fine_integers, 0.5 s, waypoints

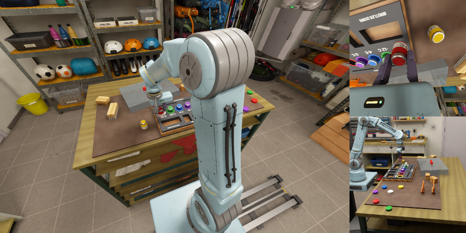R 485 78 114, 0 0 -100, 0 100 0, 33. Base. Camera 16 157 544, 66 -24 -71, -35 -94 0
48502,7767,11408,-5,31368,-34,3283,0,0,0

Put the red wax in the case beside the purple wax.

53138,-11093,11670,13,31356,-74,3005,0,-1,0
